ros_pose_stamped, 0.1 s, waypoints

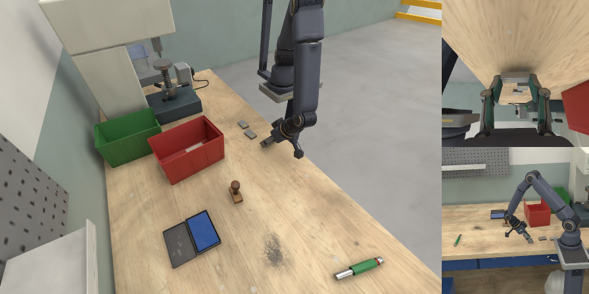R 318 210 30, 5 -56 -83, 99 13 -2, 49. Camera 710 666 596, -26 -65 -71, -90 44 -7
pose: {position: {x: 0.3176, y: 0.2102, z: 0.0296}, orientation: {x: 0.628, y: 0.720, z: -0.203, w: 0.213}}
gripper: {position: 0.0494}

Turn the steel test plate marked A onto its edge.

pose: {position: {x: 0.3185, y: 0.2093, z: 0.0325}, orientation: {x: 0.622, y: 0.739, z: -0.187, w: 0.180}}
gripper: {position: 0.0396}
